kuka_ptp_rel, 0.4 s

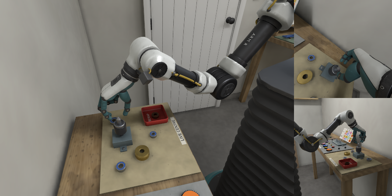R joints 29 8 96 -2 -87 13, 567 -307 130, 2 -1 -100, 96 -26 3, 37, tips 15 21 124, 24 73 125, 6 73 125, -10 40 66, -21 39 60. Torso joints 418. Base. Camera 659 123 492, -35 -73 -58, -88 47 -5

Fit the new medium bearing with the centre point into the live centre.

PTP_REL {A1 -1.27, A2 -0.20, A3 -1.32, A4 -0.23, A5 2.56, A6 0.24}
GRIP(27.4)
SET_thumb({thumb_x 0.1, thumb_y 3.8, thumb_z 0.0})
SET_index({index_x -0.3, index_y -5.8, index_z 0.2})
SET_middle({middle_x 0.0, middle_y -4.9, middle_z 0.0})
